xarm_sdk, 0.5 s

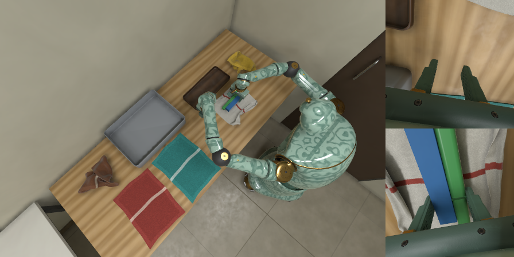R 621 -12 32, 0 0 -100, 100 4 0, 51. L 655 258 102, -1 2 -100, -100 -1 1, 41. Base. Camera 377 616 1180, 25 -22 -94, -71 -70 -2
right.set_servo_cartesian([621.0, -12.0, 32.1, 179.9, 0.2, 92.3])
right.set_gripper_position(394)
left.set_servo_cartesian([655.5, 258.4, 102.0, 179.5, 1.0, -89.7])
left.set_gripper_position(317)
base.move(0.0, 0.0, 0.0)

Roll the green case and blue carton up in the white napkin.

right.set_servo_cartesian([636.6, -10.9, 22.1, 179.8, 0.1, 92.3])
right.set_gripper_position(376)
left.set_servo_cartesian([655.3, 258.3, 102.1, 179.5, 1.0, -89.7])
base.move(-0.1, -0.1, 0.0)
